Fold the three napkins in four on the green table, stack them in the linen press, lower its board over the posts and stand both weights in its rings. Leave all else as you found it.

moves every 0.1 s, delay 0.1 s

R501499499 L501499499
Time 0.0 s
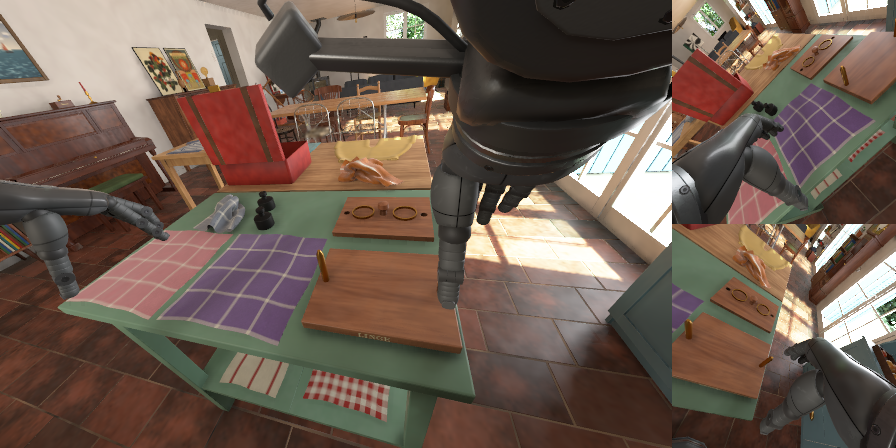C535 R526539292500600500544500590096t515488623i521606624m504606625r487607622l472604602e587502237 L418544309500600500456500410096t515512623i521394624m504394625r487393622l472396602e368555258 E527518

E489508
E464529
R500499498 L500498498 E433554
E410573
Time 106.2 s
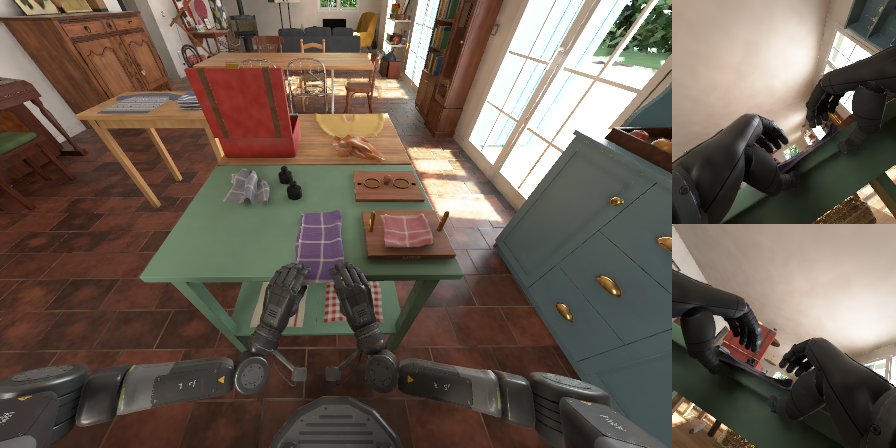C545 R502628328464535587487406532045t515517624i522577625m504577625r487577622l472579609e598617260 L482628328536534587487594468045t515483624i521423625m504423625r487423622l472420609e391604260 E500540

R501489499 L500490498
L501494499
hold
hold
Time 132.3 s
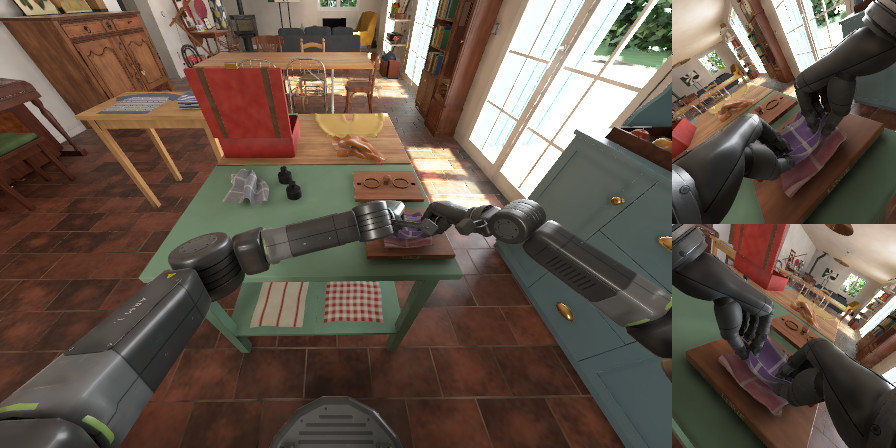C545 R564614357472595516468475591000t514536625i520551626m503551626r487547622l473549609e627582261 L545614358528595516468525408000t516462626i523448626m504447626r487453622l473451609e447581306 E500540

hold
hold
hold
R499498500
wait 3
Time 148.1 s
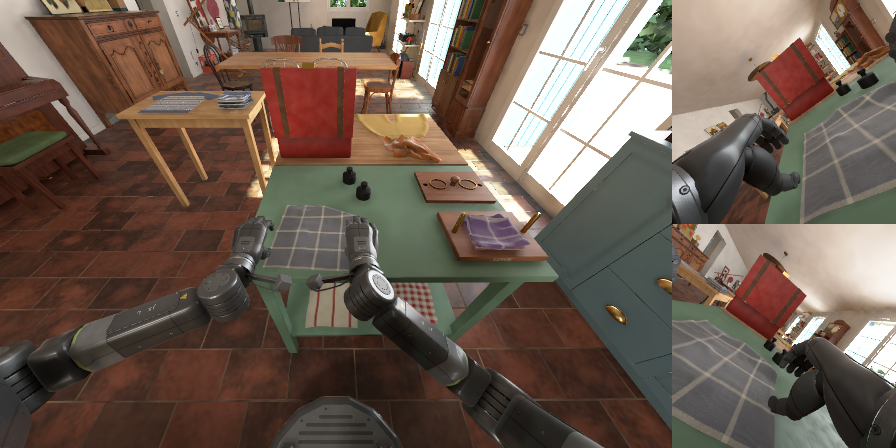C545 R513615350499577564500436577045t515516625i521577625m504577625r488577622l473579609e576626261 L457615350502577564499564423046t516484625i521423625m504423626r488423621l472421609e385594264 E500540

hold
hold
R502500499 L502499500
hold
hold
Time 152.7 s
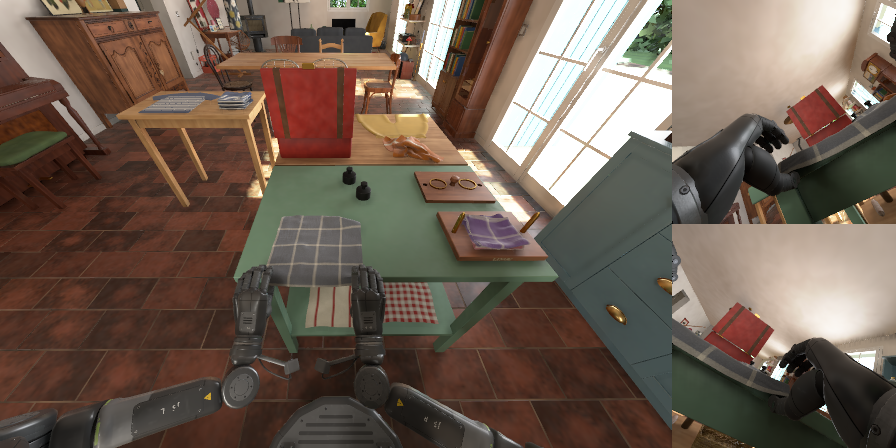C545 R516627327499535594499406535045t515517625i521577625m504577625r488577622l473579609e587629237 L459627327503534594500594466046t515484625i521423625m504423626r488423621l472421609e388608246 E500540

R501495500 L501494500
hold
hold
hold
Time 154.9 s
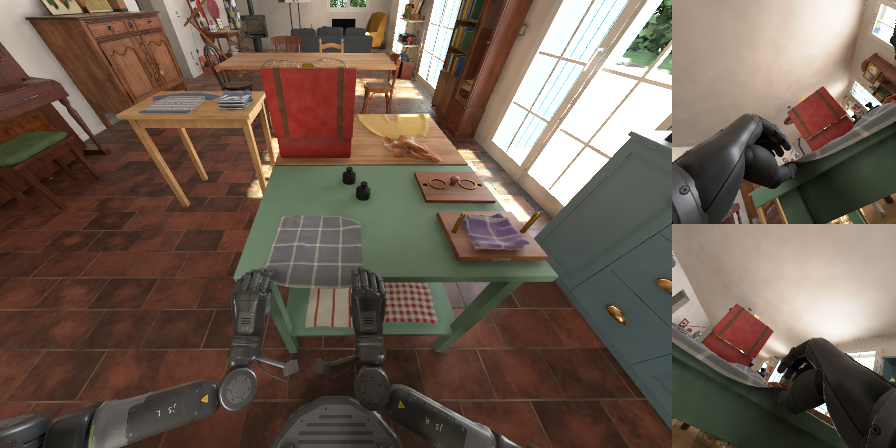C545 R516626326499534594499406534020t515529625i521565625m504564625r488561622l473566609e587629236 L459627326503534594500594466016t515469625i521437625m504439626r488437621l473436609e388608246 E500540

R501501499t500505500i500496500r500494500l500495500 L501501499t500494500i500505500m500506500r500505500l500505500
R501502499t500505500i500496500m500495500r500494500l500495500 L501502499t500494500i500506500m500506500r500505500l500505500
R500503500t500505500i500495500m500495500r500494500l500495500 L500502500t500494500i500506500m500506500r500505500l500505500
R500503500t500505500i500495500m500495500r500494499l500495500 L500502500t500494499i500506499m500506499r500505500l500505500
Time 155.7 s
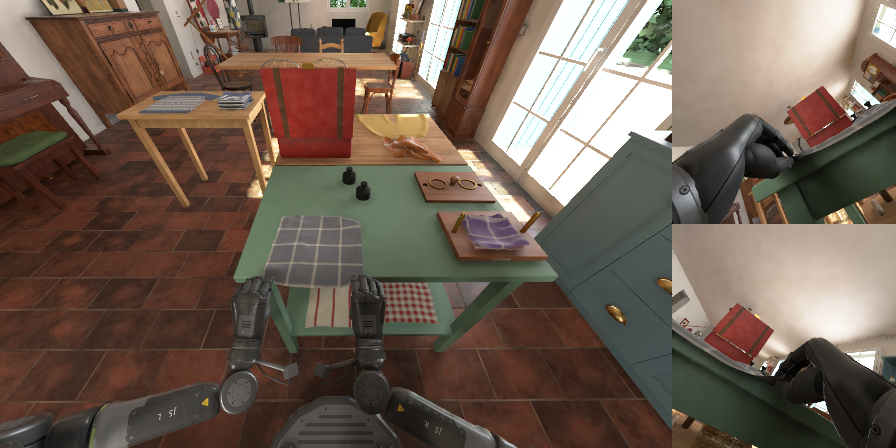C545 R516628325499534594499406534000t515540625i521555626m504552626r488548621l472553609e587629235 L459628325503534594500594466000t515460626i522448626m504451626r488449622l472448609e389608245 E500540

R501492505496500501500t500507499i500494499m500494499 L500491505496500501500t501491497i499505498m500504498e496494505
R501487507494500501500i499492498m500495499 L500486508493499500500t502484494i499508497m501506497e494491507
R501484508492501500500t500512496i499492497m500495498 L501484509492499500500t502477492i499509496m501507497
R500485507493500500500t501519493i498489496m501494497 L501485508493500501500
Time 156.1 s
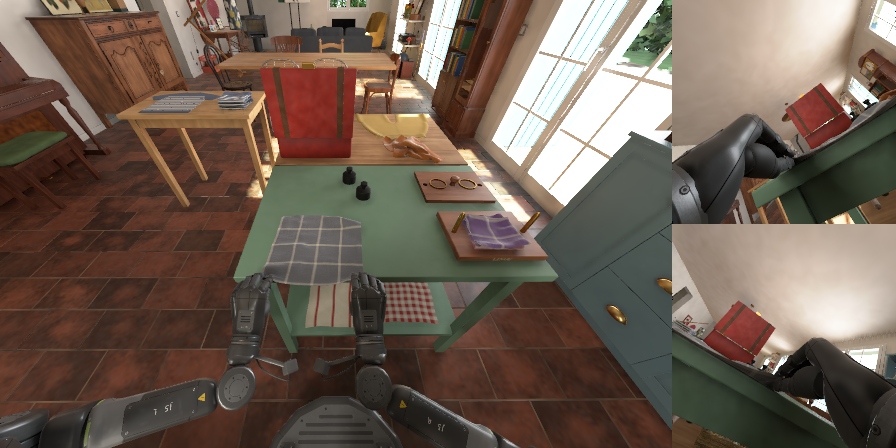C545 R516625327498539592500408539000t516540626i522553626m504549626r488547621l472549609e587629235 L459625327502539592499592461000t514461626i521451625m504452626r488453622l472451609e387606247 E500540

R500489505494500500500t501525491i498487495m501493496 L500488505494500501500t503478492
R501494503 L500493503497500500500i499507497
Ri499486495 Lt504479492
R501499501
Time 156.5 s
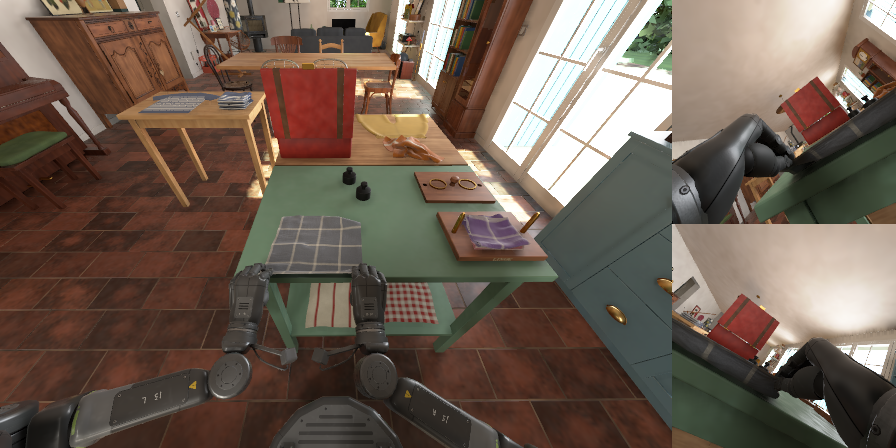C545 R516621329499547588500412547000t515542626i520553626m504549626r488547621l472549609e586630236 L459621329502547588499588453000t512458625i521454624m504452626r488453622l472451609e386604248 E500540

hold
hold
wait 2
R501494504497500500500 L501493505497500500500
R501486511494500500500 L501486511494500500500
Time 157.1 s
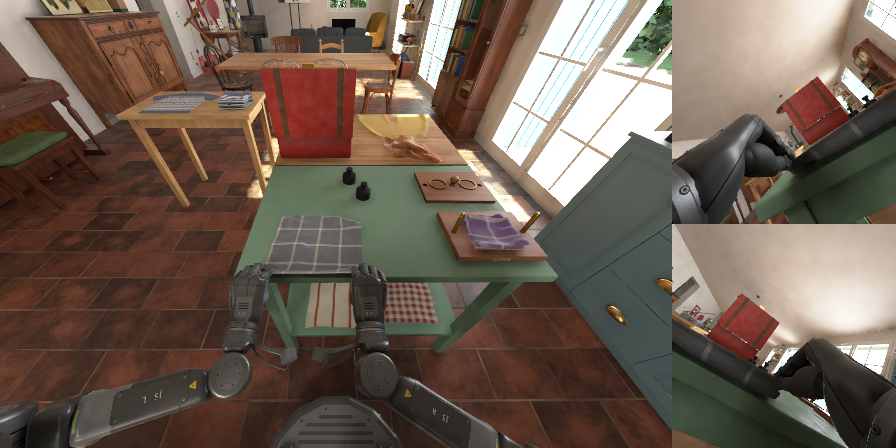C545 R516621329499547588500412547000t516542626i522553626m504549626r488547621l472549609e586630236 L459621329502547588499588453000t512457625i521454624m504452627r488453622l472451609e386604248 E500540

R501474520489500501500e491500523 L501474520489500500500
R501465527484500501500e485499537 L501465526484500500500
R500458531481500500500e479495550 L501458531481500500500
R500457533481500500500e474489558 L501457533481500500500
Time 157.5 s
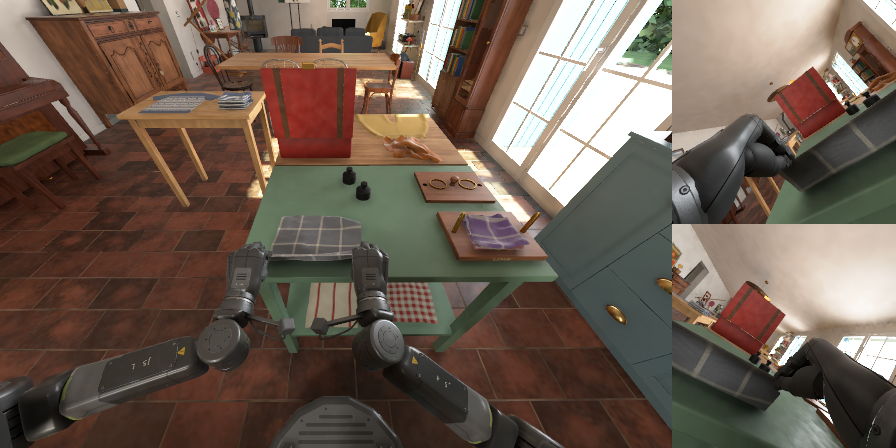C545 R516610337499562579501421562000t516542626i522553626m504549626r488547621l472549609e582629245 L459610337501562579499579438000t512457625i521454624m504451627r488453622l472451609e384600254 E500540

R500457535482499500500e474481564 L501457535482500500500t505480493
R500458536484499500500e485468571 L502458536483501500500
R500457539486499500500e495454573 L502458539485501500500
R500458540488500500500e500446566 L502459540488500500500
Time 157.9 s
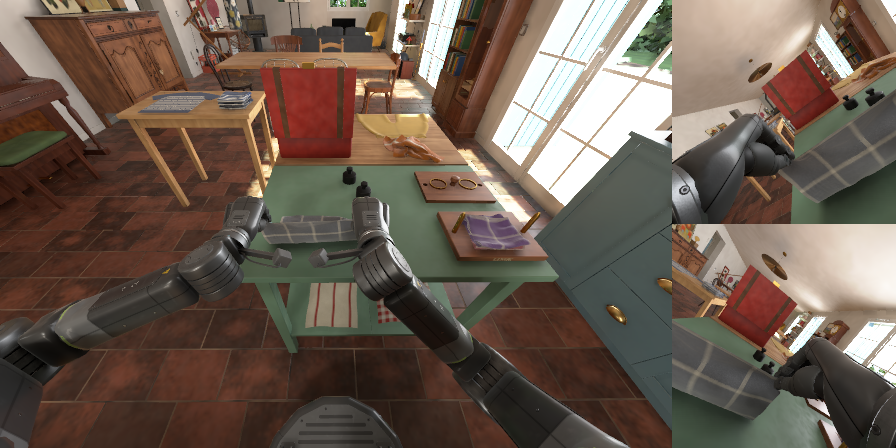C545 R516593351498579561500439579000t516543626i522553626m504548626r488547621l472549609e573621271 L460593352502579561499561421000t512456625i521454624m504451627r488453622l472451609e387589270 E500540

R501458541489500500500e498444556 L501458541489500500500
R501458541489500500500e498443548 L501458541489500500500
R501457542491499501500e499440540 L501458541491500500500
R501459542493499501500e497443531 L502461541493500500500m501508495
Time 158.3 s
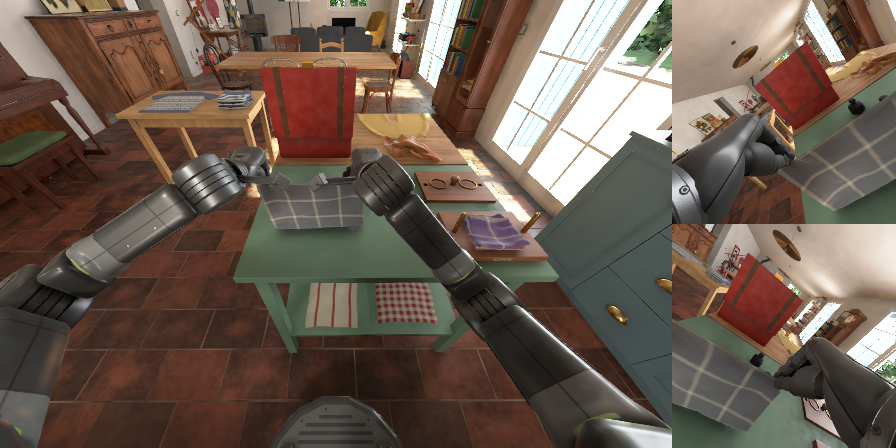C545 R516577368499588547500453588000t516543626i522553626m504548626r488547621l472549609e572598295 L460576369501588547499547412000t512456625i521454624m504450628r488453622l472451609e394578286 E500540

R502461543495500500500e490451524 L501462543495500499500
R501464544496500500500e483457519 L501464544496500499500
R500466544497500501500e480459516 L500466543497500500500
R501469540498500501500 L501470539498500500500
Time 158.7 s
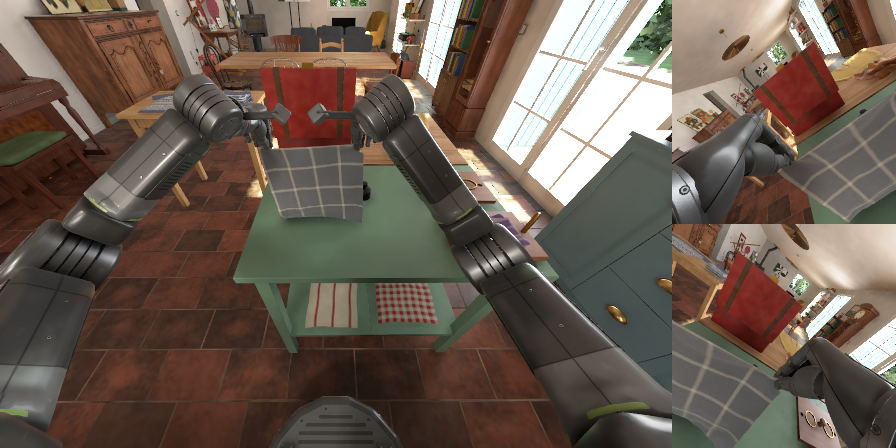C545 R516562386499592539500461592000t516543626i522553626m504548626r488547621l472549609e568577306 L460562387502592540499540408000t512456625i521454624m504450627r488453622l472451609e405566297 E500540

R501484525499500500500 L501484524
R501500508 L501500508499499500500
R501518489 L500518489
R501529476 L500529476
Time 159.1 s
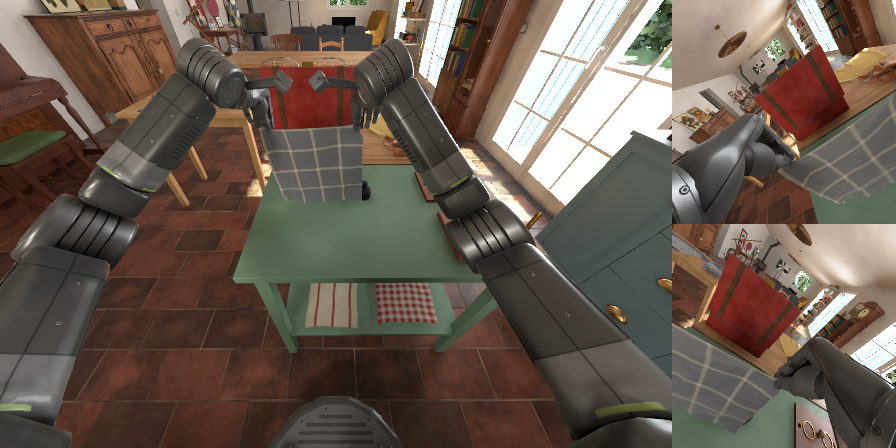C545 R516558393498593538500462593000t516543626i522553626m504548626r488547621l472549609e564569308 L460558393502593537499537407000t512456625i521453624m504450627r488453622l472451609e412561302 E500540

R501535469 L499535469501500500500e476524483
R500534467 L500535467501500500500
R500532466501500500500 L500533465501500500500
R501531465502500500500 L501531464501500500500
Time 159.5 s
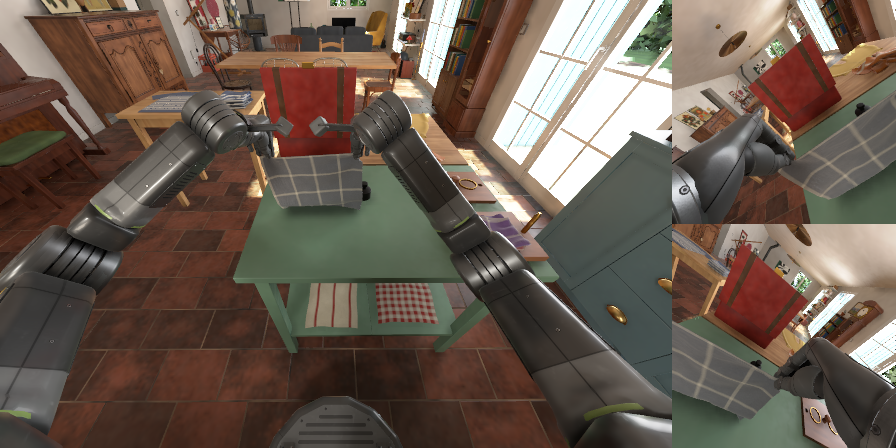C545 R516571382498592538500462592000t516543626i522553626m504548626r488547621l472549609e569581305 L460571382502592538499538408000t512456625i521453624m504450627r488453622l472451609e404568296 E500540

R501531463502500500500 L501530463502500500500
R501530462502500500500 L501529462503500500500
R500529462503500500500 L500529462503500500500
R501528462504500500500 L500528462504500501500
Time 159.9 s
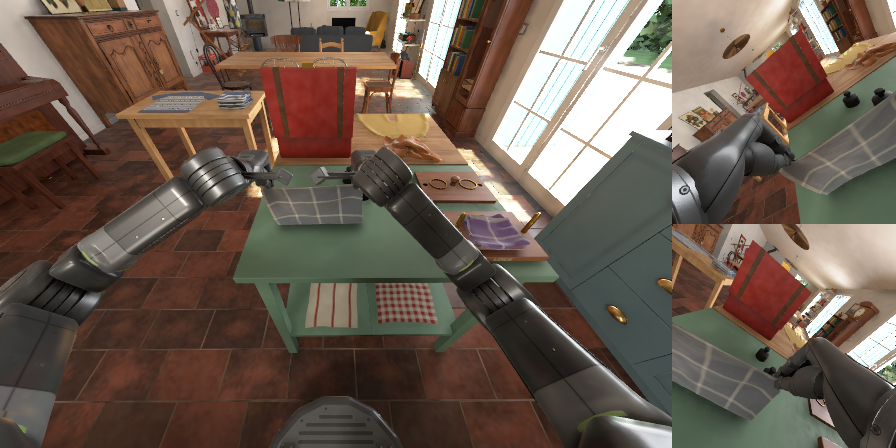C545 R516584367498591542500458591000t516543626i522553626m504548626r488547621l472549609e575594297 L460584367502591542499542409000t512456625i521453624m504450627r488453622l472451609e396578288 E500540

R501528462504500500500 L501528462504500501500e483514475
R501527462505500500500 L501527462505500500500
R500526462505500500500 L500526463505500500500
R500524465505500500500 L500524464505500500500
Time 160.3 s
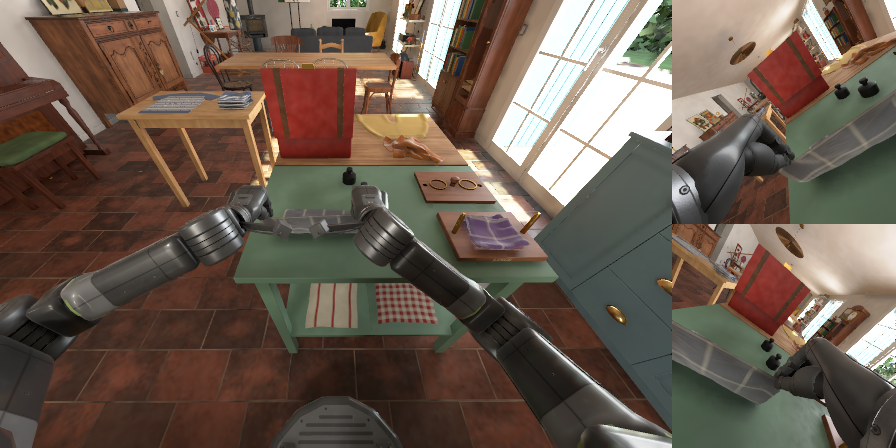C545 R516596352498587549500451587000t516543626i522553626m504548626r488547621l472549609e580606287 L460596352502587548499548413000t512456625i521453624m504450627r488453622l472451609e389585277 E500540

R501518473504500500500 L501517473504500500500
R501512482503500500500 L501511482503500500500
R501505491 L501505491
hold
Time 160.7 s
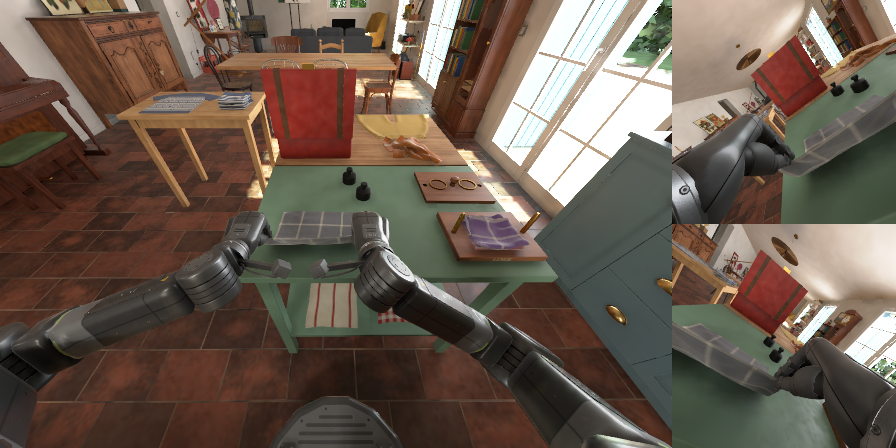C545 R516603342498585553500447585000t516543626i522553626m504548626r488547621l472549609e584614277 L460603342502585553499553415000t512456625i521454624m504450627r488453622l472451609e385590268 E500540

hold
hold
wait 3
R501499499
hold
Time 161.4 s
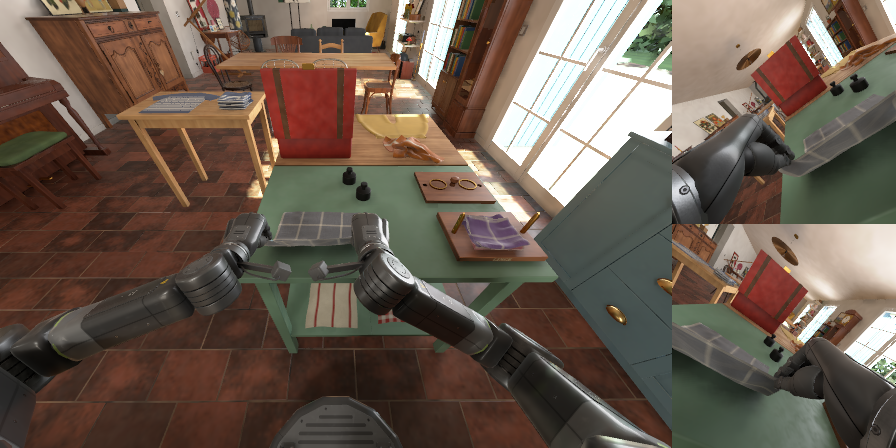C545 R516603342498585553500447585000t516543626i522553626m504548626r488547621l472549609e584614277 L460603342502585553499553415000t512456625i521454624m504450627r488453622l472451609e385590268 E500540

hold
R502499506497500500500 L502498506497500500500
R502499516494501500500 L503499517494501500500
R503500532489501500500 L505500533489501500500e512491525
R504501543485501500500 L506501544485501501500
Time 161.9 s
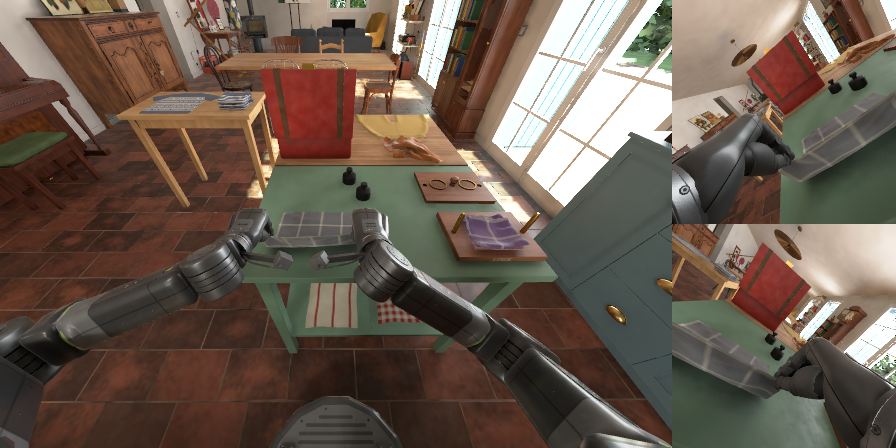C545 R516603349499589546501454589000t516543626i522553626m504548626r488547621l472549609e582611282 L461603349502589545498545411000t512456625i521453624m504450627r488453622l472451609e388588274 E500540

R505503546482501500500 L506501548483501501500
R504505544482501500500e484477527 L506504545482501500500
R502508539481500500500 L504507539481500500500
R501510535481500500500 L501510534481500500500
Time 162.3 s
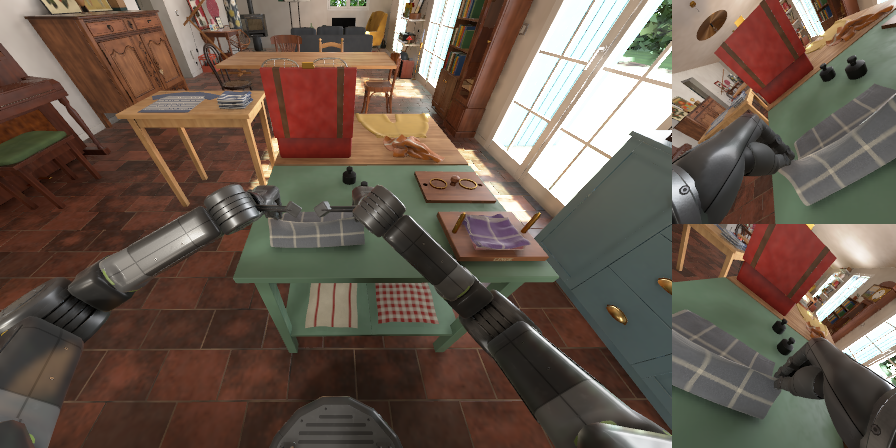C545 R518605364499597524502476597000t516543626i522553626m504548626r488547621l472549609e577604289 L463605365502597524497524403000t512455625i522453624m504449627r488453622l472451609e396584284 E500540

R501513532482500501500 L500513532482500500500
R501515531483500501500 L500515532483500500500
R501519531485500501500 L501518531485500501500
R501522530488500500500 L501522530488500501500
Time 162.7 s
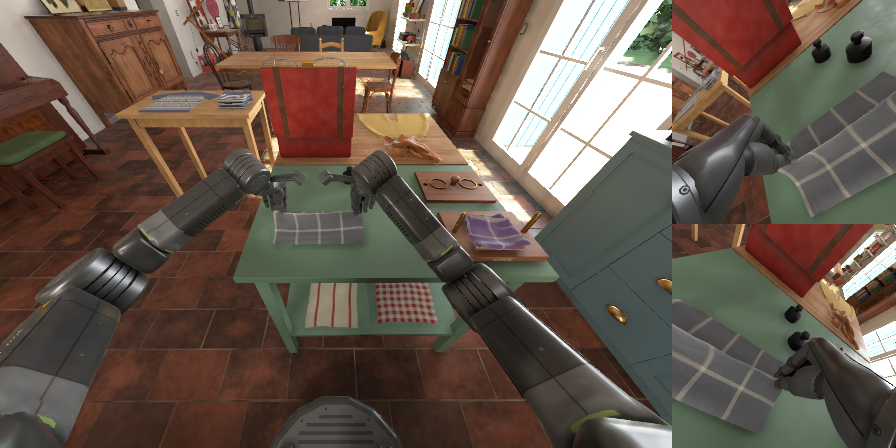C545 R518612377498600497501503600000t516543626i522553626m504548626r488547621l472549609e568595298 L463612378502600497497497400000t512455624i522453624m504449628r488453622l472451609e408580295 E500540

R501524528491500500500 L500524528491499500500
R500523525492500500500 L500523525492499500500
R501518519494500500500 L500517519494500500500
R501511512497500500500 L500511511497500501500
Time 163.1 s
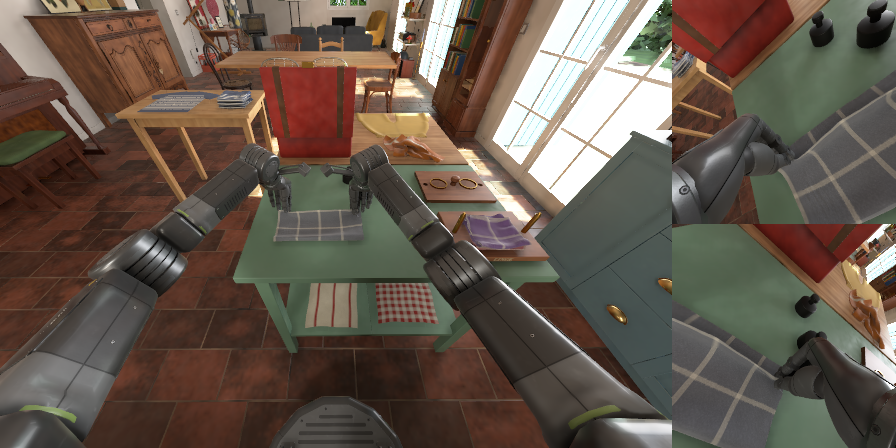C545 R518622387498598482501518598000t516543626i522553626m504548626r488547621l472549609e558585303 L463621388502598483497483402000t512455624i522453624m504449628r488453622l472451609e423577302 E500540

R501505505 L499505505499499501500
hold
hold
hold
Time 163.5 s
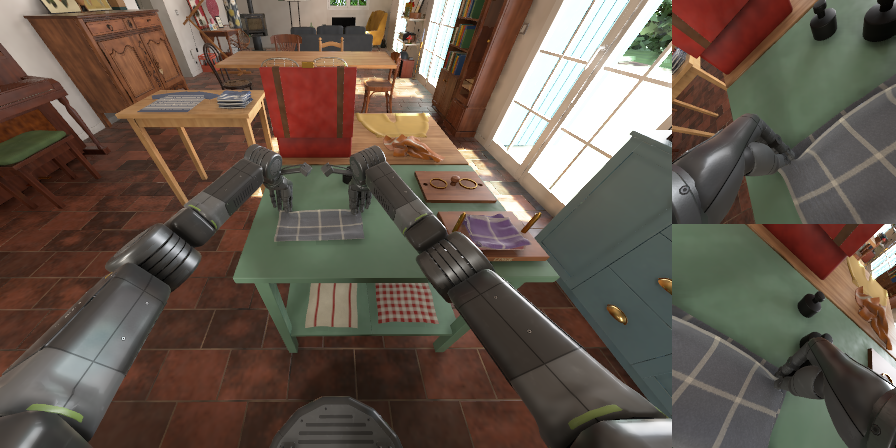C545 R518624390498598481501519598000t516543626i522553626m504548626r488547621l472549609e554581305 L463624391501598481498481402000t512455624i521453624m504449628r488453622l472451609e428576305 E500540

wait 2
Rt501518493i498489496m500496498r499502501l500502500 Lt504489496i499500500m500504497r499495502l498496501
Rt500500498i499503499m499509500r499509501l498510501 Lt503516503i501479505m499480503r498477505l495479503
Rt499484499i500517500m500522500r499525501l498522501 Lt502542502i501452503m499456501r497455504l497456498
Rt500479499i500522499m500528501r499527500l500523500 Lt501552501i503447500m501455499r498452499l501455494
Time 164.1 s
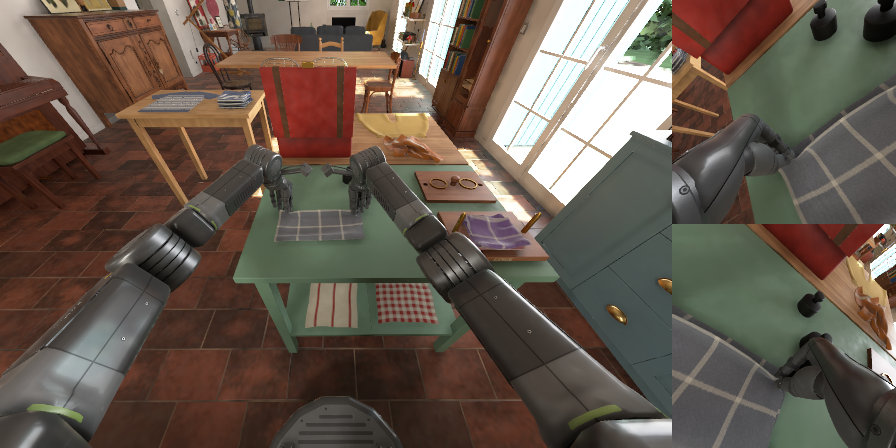C545 R518624390498598481501519598000t515543625i521554627m504549625r487550622l472552610e554582305 L463624391501598481498481402000t513455624i521449626m503445628r487446624l470445611e428576304 E500540

Rt500474499i500520499m501518499r501520500 Lt501544496i499463496m501463495r501467497
R501498499t500484500m500510499r501509499l501509499 Li498482496r503485497l502487495
Rl501507499 Lr503491497l502493496
Rt500498500m500502500 Lm500498499
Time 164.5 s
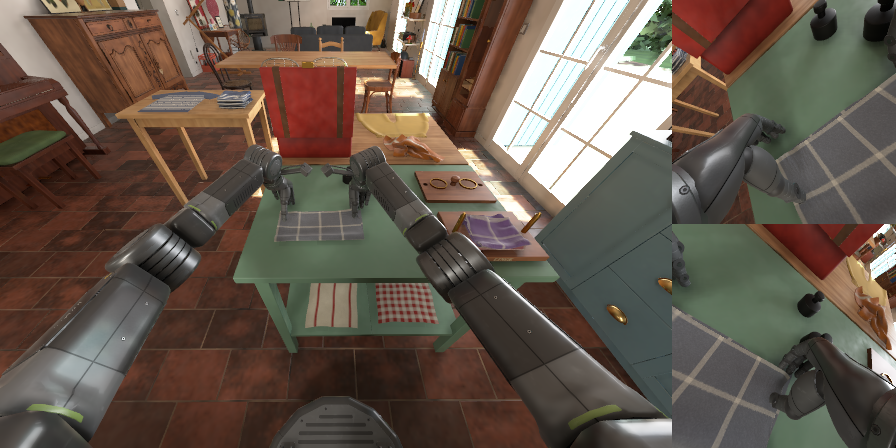C545 R518624390498598481501519598042t515519624i521576625m504575625r487576622l471575610e554582305 L463624391501598481498481402096t515508624i522398625m504396626r486399624l470400605e428576304 E500540

Lr500496498
hold
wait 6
L501497499
R501497498 L501496499
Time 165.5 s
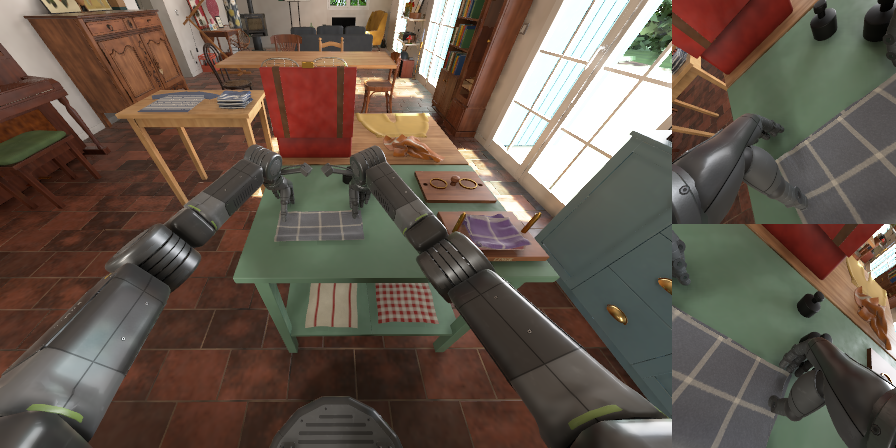C545 R518624390498598481501519598045t515517624i521577625m504577625r487577621l472580609e554581305 L463624391501598481498481402096t515512623i521396625m504394625r487393621l472398604e428576304 E500540

R501494499 L501494499
R500491500501500500500 L500492500501500500500
R500487501503499500500 L500487501503500499500
R500482500505499500500 L501482502504501499500
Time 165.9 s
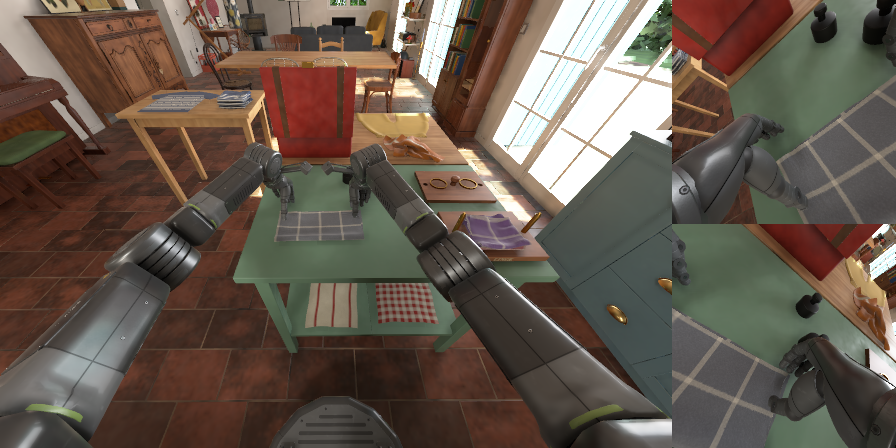C545 R518622390498598482501518598045t515517624i521577625m504577625r487577621l472580609e554581305 L463622391501598481498481402096t515512623i521396625m504394625r487393621l472398604e428575305 E500540

R501480495508499501500 L503481501504504500500
R501481485512498502500 L506485498503509500500e495494500
R502485475515498503500 L508491495503514499500
R502488468517498503500e535536477 L510494492502518499500
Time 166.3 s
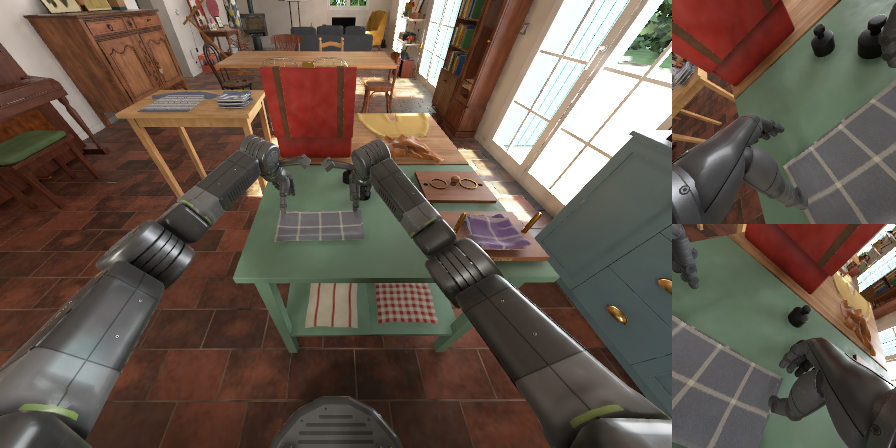C545 R518615389497600493499507600045t515517624i521577625m504577625r487577621l472580609e560586303 L464616392501599486492486401096t515512623i521396625m504394625r487393621l472398604e426574304 E500540

R501490465519498503500e534534474 L512497490502519499500
R501491463519498504500 L512497490502519500500
R500492463519498504500 L511498490502520500500
R500492464519498504500 L511496491502520499500
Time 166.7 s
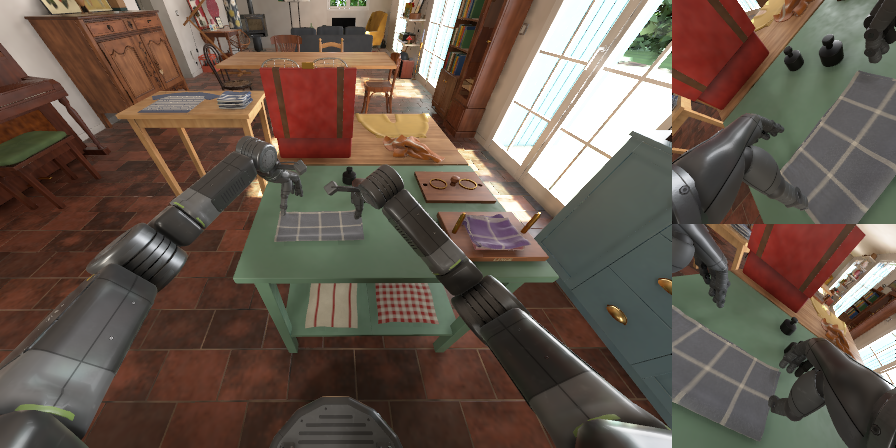C545 R518610375492597523497477597045t515517624i521577625m504577625r487577621l472580609e577604289 L469615389498599490462490408096t515512623i521396625m504394625r487393621l472398603e423575303 E500540

R501495462518497503500 L511497491501519499500
R502498458516496503500 L512497490501519499500l500498499
R503501455515496503500 L512497490501520499500
R503504453514496503500e525519457 L511497490502520499500
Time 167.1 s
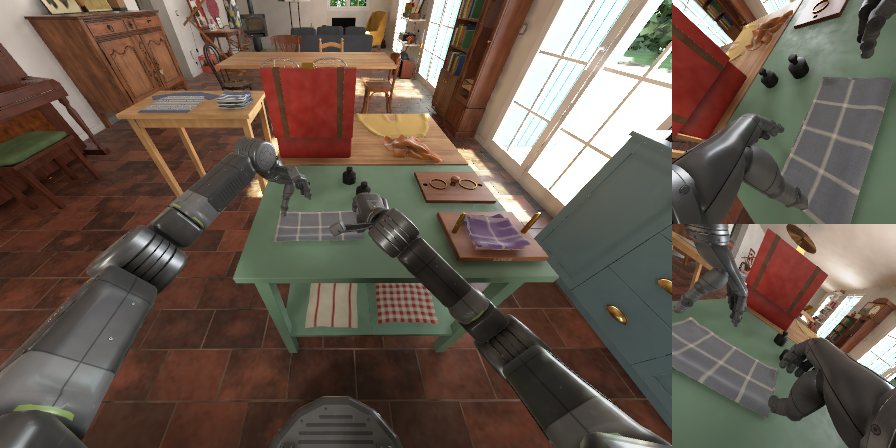C545 R518609359486588546494453588045t515517624i521577625m504577625r487577621l472580609e587615273 L473614385497600492438492422096t515512623i521396625m504394625r487393621l472397603e423576303 E500540

R503506452514496502500e525516455 L511497491502519500500
R503507452514496502500e524513451 L511497491502519500500
R503507452513496503500 L511498491501519499500
R504507452513496503500 L510500491501519499500
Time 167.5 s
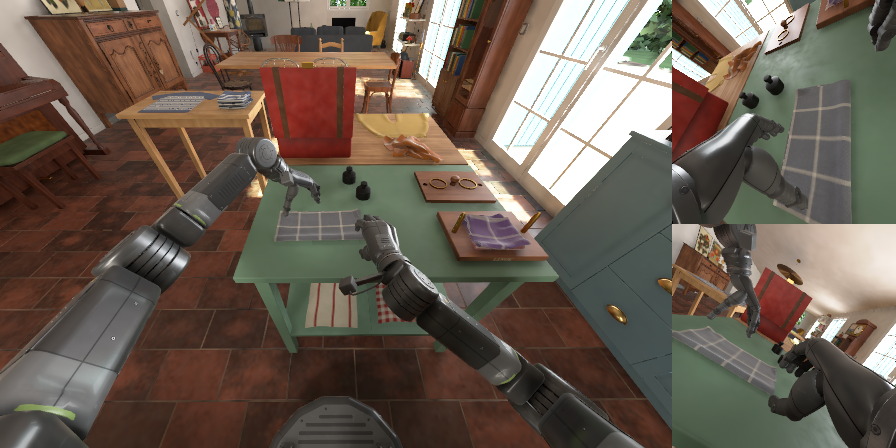C545 R519610343481577560492437578045t515517624i521577625m504577625r487577621l472580609e594620258 L477613382495600496420494440096t515512623i521396625m504394625r487393621l472396602e424576304 E500540

R504507453513496502500 L512503492501519498500
R504507455513496502500e515500442 L512506494501520498500
R502505463511496502500e511497451 L513509495501520497500
R501504474508497501500e507496465 L513510496501519497500
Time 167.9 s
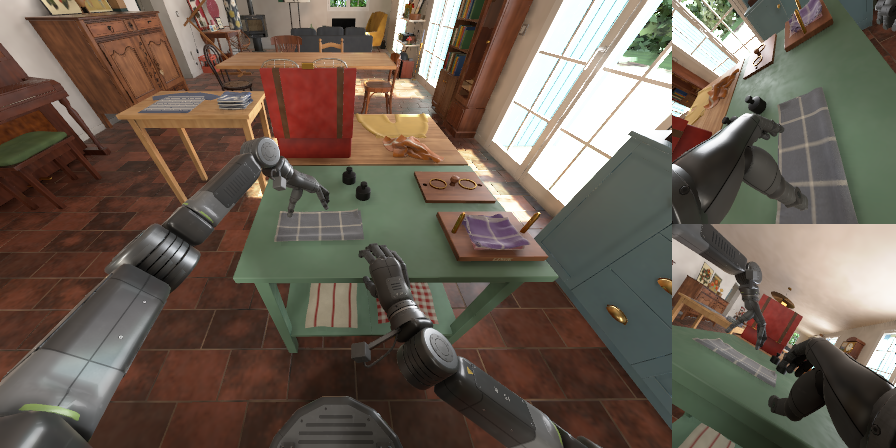C545 R520613324474564572490424564045t515517624i521577625m504577625r487577621l472580609e601622234 L482615380497600498407497464096t515512623i521396625m504394625r487393621l472396602e429576305 E500540

R501502485505499500500e503497480 L513510496501518497500
R500501493e502499492 L512510496501518498500
Re500500498 L510508497501516498500
L507505498501511499500
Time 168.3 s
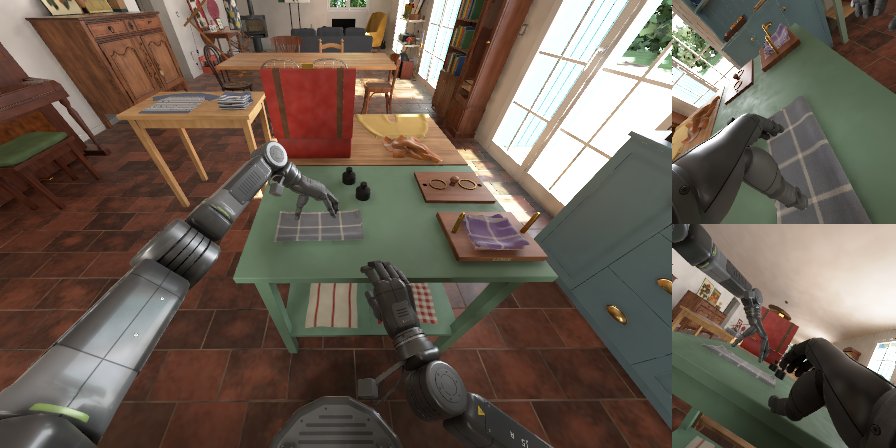C545 R521614316472558577489419557045t515517624i521577625m504577625r487577621l472580609e603621224 L488620378501600500400501494096t515512623i521396625m504394625r487393621l472396602e441574308 E500540

L504502498501506499500
L501500498
hold
hold
